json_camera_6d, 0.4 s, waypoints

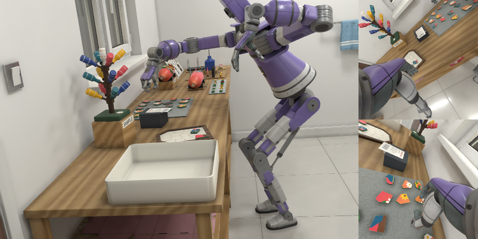R -156 -158 2267, 16 93 34, -59 37 -72, 22, tips 17 21 107, 17 73 108, 6 44 74, -10 41 66. L 308 -246 1766, 39 91 11, 92 -37 -14, 96, tips 15 12 123, 21 -106 124, 4 -106 125, -12 -107 122. Base. Camera 560, -11 -96 -27
{"right": {"position": [-0.156, -0.158, 2.267], "rotation": [0.791, 0.087, -0.605, -0.590, 0.367, -0.719], "gripper": 0.022, "thumb": [0.017, 0.021, 0.107], "index": [0.017, 0.073, 0.108], "middle": [0.006, 0.044, 0.074], "ring": [-0.010, 0.041, 0.066]}, "left": {"position": [0.308, -0.246, 1.766], "rotation": [0.092, -0.155, 0.984, 0.916, -0.375, -0.144], "gripper": 0.096, "thumb": [0.015, 0.012, 0.123], "index": [0.021, -0.106, 0.124], "middle": [0.004, -0.106, 0.125], "ring": [-0.012, -0.107, 0.122]}, "base": [0.000, 0.000, 0.000]}

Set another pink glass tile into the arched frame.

{"right": {"position": [-0.197, -0.162, 2.409], "rotation": [0.734, 0.109, -0.671, -0.659, 0.357, -0.663], "gripper": 0.022, "thumb": [0.017, 0.021, 0.107], "index": [0.017, 0.073, 0.108], "middle": [0.006, 0.044, 0.074], "ring": [-0.010, 0.041, 0.066]}, "left": {"position": [0.308, -0.246, 1.767], "rotation": [0.092, -0.155, 0.984, 0.916, -0.375, -0.144], "gripper": 0.096, "thumb": [0.015, 0.012, 0.123], "index": [0.021, -0.106, 0.124], "middle": [0.004, -0.106, 0.125], "ring": [-0.012, -0.107, 0.122]}, "base": [0.000, 0.000, 0.000]}
